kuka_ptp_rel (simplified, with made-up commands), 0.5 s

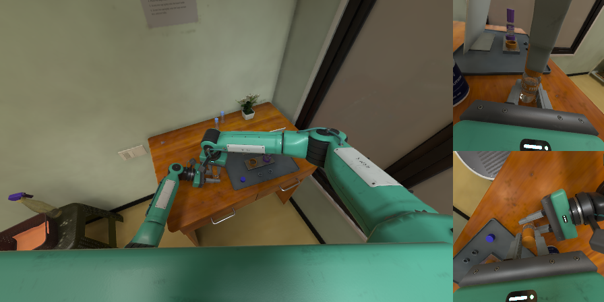R joints 67 10 -95 82 -112 78 -90, 545 46 101, 0 0 -100, 24 97 0, 27. L joints 13 4 -8 69 77 -79 84, 549 37 22, 4 -94 -33, -100 -4 -1, 30. Torso joints 725. Base. Head -1 52. Camera 131 -1 776, 62 -1 -79, -2 -100 0

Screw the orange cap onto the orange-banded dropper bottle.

R: PTP_REL {A1 -5.12, A2 -0.20, A3 7.11, A4 -0.37, A5 -5.72, A6 4.98, A7 55.53}
R: GRIP(20.8)
L: GRIP(24.1)
